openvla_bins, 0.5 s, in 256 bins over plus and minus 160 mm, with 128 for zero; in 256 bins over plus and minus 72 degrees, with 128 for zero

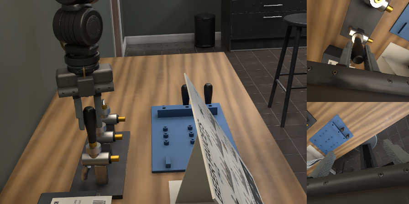R 100 -497 1229, 5 92 40, 36 -39 85, 110. L -134 43 881, 5 91 40, 98 -13 16, 26. Camera 552, -5 -92 -40

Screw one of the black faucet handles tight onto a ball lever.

128 128 128 128 128 128 255 128 128 128 133 222 169 0
